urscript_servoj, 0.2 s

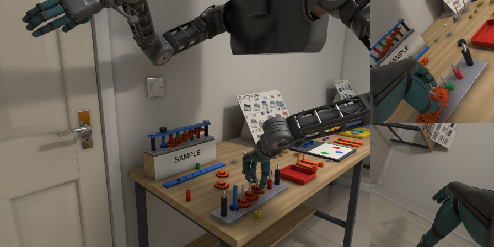R joints 63 11 -46 79 0 -80 -29, 744 -135 534, 53 -72 -44, 75 64 -15, 96, tips 15 -12 123, 21 106 124, 4 106 125, -13 107 122. L joints 11 49 -61 107 72 -54 -75, 248 128 61, 0 0 -100, 35 94 0, 31, tips 16 -24 124, 23 -70 126, 6 -69 125, -10 -40 65. Torso joints 634. Base. Camera 923 579 451, -62 -75 -23, -77 64 -2
servoj([1.1018, 0.1852, -0.7963, 1.3840, -0.0047, -1.3898, -0.5120]) # right
rq_move(0) # right
set_thumb([0.015, -0.012, 0.123]) # right
set_index([0.021, 0.106, 0.124]) # right
set_middle([0.004, 0.106, 0.125]) # right
set_ring([-0.013, 0.107, 0.122]) # right
servoj([0.1933, 0.8493, -1.0645, 1.8624, 1.2568, -0.9351, -1.3020]) # left
rq_move(173) # left
set_thumb([0.016, -0.024, 0.124]) # left
set_index([0.023, -0.070, 0.126]) # left
set_middle([0.006, -0.069, 0.125]) # left
set_ring([-0.010, -0.040, 0.065]) # left
set_torso([0.634])
set_base([0.000, 0.000, 0.0000])

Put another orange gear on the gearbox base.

servoj([0.2010, 0.8821, -1.0501, 1.9414, 1.2476, -0.9585, -1.2369]) # left
rq_move(166) # left
set_thumb([0.015, -0.023, 0.124]) # left
set_index([0.024, -0.071, 0.125]) # left
set_middle([0.006, -0.071, 0.125]) # left
set_base([0.000, 0.000, -0.0001])
